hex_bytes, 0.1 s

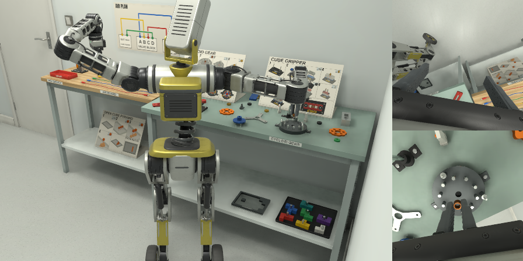R 495 691 1647, 0 100 0, 67 1 -75, 15. L -495 461 1760, 0 100 0, -43 0 90, 110. Base. Camera 778, 0 43 90, 100 0 0

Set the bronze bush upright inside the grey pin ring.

7FB80688D800800800E84800800800800800800000800800800
